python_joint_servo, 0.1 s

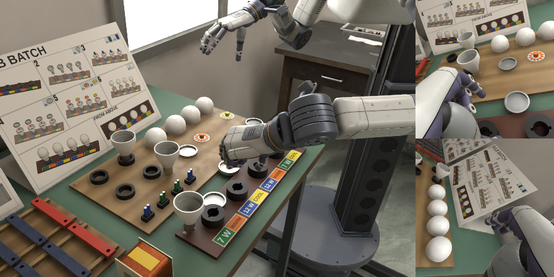R joints 14 13 -46 128 -3 -75 25, 449 30 988, 30 16 -94, 83 44 34, 96, tips 15 -12 123, 21 106 124, 4 106 125, -13 107 122, -28 104 102. L joints -21 49 24 96 91 -62 -32, 417 454 904, 2 -34 -94, -95 29 -12, 41, tips 15 -8 124, 15 -85 125, 6 -43 74, -10 -41 66, -22 -39 59. Torso joints 782. Base. Camera 489 1061 1358, 0 -84 -55, -100 -1 1
right.servo_j([0.246, 0.221, -0.801, 2.231, -0.045, -1.316, 0.436])
right.gripper.move(0.096)
right.move_thumb(0.015, -0.012, 0.123)
right.move_index(0.021, 0.106, 0.124)
right.move_middle(0.004, 0.106, 0.125)
right.move_ring(-0.013, 0.107, 0.122)
right.move_little(-0.028, 0.104, 0.102)
left.servo_j([-0.374, 0.858, 0.427, 1.679, 1.583, -1.077, -0.554])
left.gripper.move(0.041)
left.move_thumb(0.015, -0.008, 0.124)
left.move_index(0.015, -0.085, 0.125)
left.move_middle(0.006, -0.043, 0.074)
left.move_ring(-0.010, -0.041, 0.066)
left.move_little(-0.022, -0.039, 0.059)
torso.move(0.782)
base.move(0.000, 0.000, 0.000)

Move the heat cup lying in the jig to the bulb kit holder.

left.servo_j([-0.327, 0.901, 0.367, 1.673, 1.480, -1.032, -0.604])
left.move_little(-0.021, -0.039, 0.059)
